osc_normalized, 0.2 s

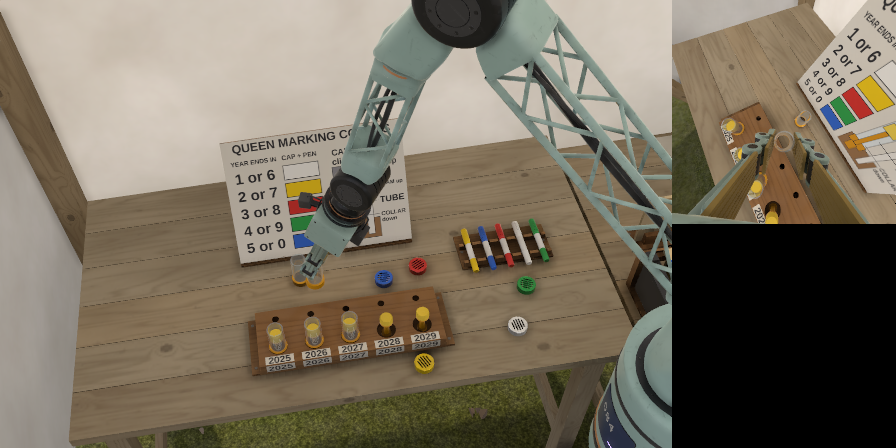R 640 -438 189, 29 -21 -93, -58 -81 0, 34. Base. Camera 656 580 1540, -4 -64 -77, -99 14 -6

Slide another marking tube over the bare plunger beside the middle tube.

[-0.243, 0.175, 0.032, 0.000, 0.000, 0.000, 0.72, 0.000, 0.000, 0.000]
